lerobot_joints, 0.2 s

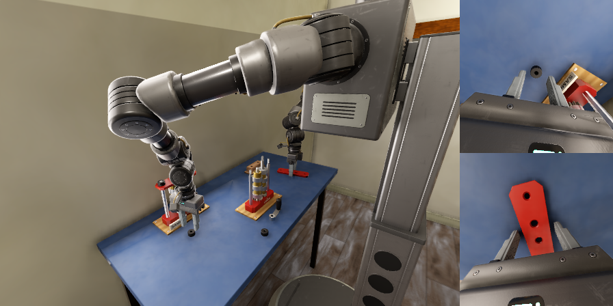R joints 67 43 -123 107 -46 -29 -45, 351 -309 14, 0 0 -100, 22 -98 0, 70. L joints 75 43 -123 96 -48 -15 66, 437 349 46, 0 0 -100, 97 26 0, 44. Torso joints 852. Base. Camera -82 706 553, 61 -70 -37, -76 -64 -5
{"right_j1.pos": 67.0, "right_j2.pos": 42.6, "right_j3.pos": -122.8, "right_j4.pos": 107.0, "right_j5.pos": -46.1, "right_j6.pos": -29.2, "right_j7.pos": -45.0, "right_grip.pos": 64, "left_j1.pos": 75.5, "left_j2.pos": 43.2, "left_j3.pos": -123.0, "left_j4.pos": 96.2, "left_j5.pos": -48.0, "left_j6.pos": -14.8, "left_j7.pos": 65.6, "left_grip.pos": 40, "t1.pos": 852.1, "forward.pos": 0.0, "left.pos": 0.0, "turn_left.pos": 0.0}

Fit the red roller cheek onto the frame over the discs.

{"right_j1.pos": 67.0, "right_j2.pos": 42.6, "right_j3.pos": -122.8, "right_j4.pos": 106.9, "right_j5.pos": -46.1, "right_j6.pos": -29.1, "right_j7.pos": -45.0, "right_grip.pos": 38, "left_j1.pos": 75.5, "left_j2.pos": 43.2, "left_j3.pos": -123.0, "left_j4.pos": 96.2, "left_j5.pos": -48.0, "left_j6.pos": -14.8, "left_j7.pos": 65.6, "left_grip.pos": 40, "t1.pos": 852.1, "forward.pos": -0.1, "left.pos": 0.0, "turn_left.pos": 0.0}
